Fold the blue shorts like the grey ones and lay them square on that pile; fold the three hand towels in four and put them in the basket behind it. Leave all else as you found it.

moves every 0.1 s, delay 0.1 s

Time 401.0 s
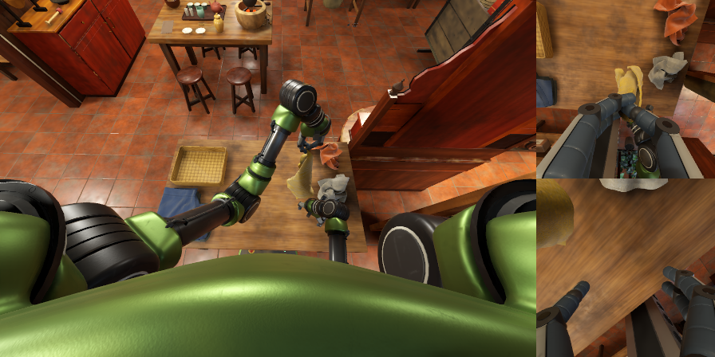C566 R552715296505600496577493436100t500441645i512558647m488558647e550641204 L537635341500600500600500497000t500500643i512505643m488493648e478634288 E500566

hold
hold
hold
hold
hold
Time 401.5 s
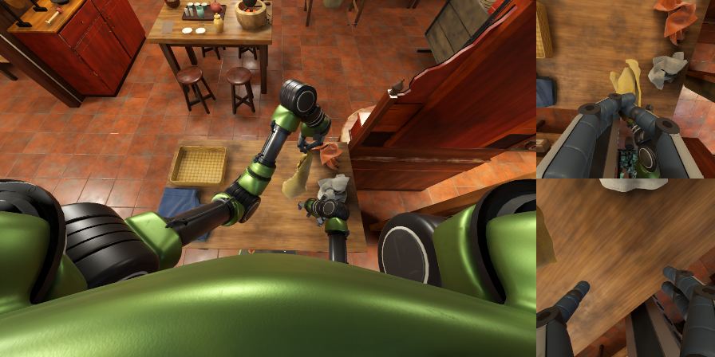C566 R552715296505600496577493436100t500441645i512558647m488558647e550641204 L537635341500600500600500497000t500500643i512505643m488493648e478634288 E500566

hold
hold
hold
hold
hold
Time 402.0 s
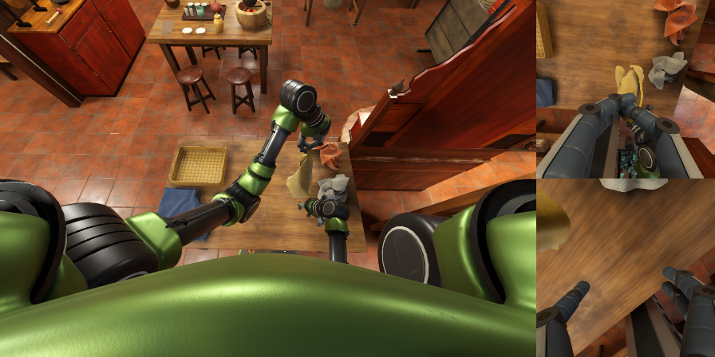C566 R552715296505600496577493436100t500441645i512558647m488558647e550641204 L537635341500600500600500497000t500500643i512505643m488493648e478634288 E500566

hold
hold
hold
hold
hold
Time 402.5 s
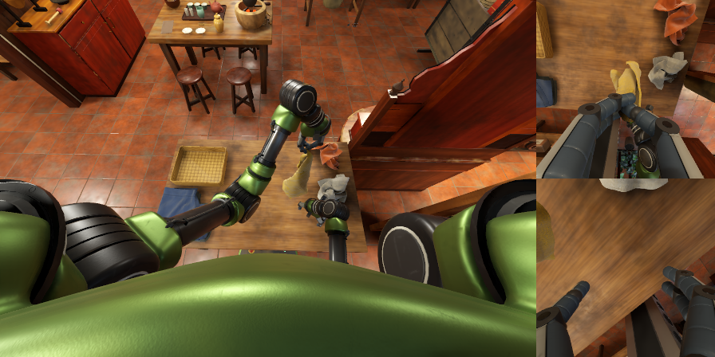C566 R552715296505600496577493436100t500441645i512558647m488558647e550641204 L537635341500600500600500497000t500500643i512505643m488493648e478634288 E500566

hold
hold
hold
hold
hold
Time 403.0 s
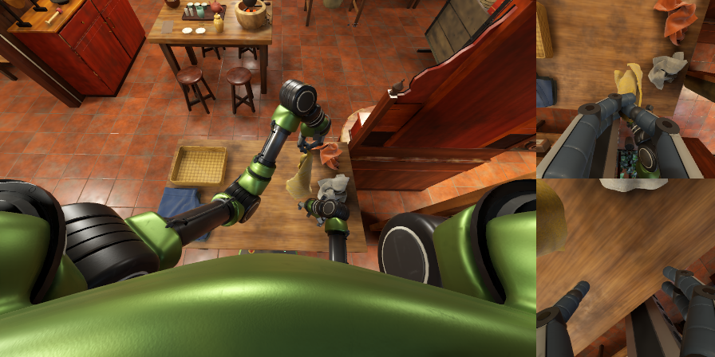C566 R552715296505600496577493436100t500441645i512558647m488558647e550641204 L537635341500600500600500497000t500500643i512505643m488493648e478634288 E500566

hold
hold
hold
hold
hold
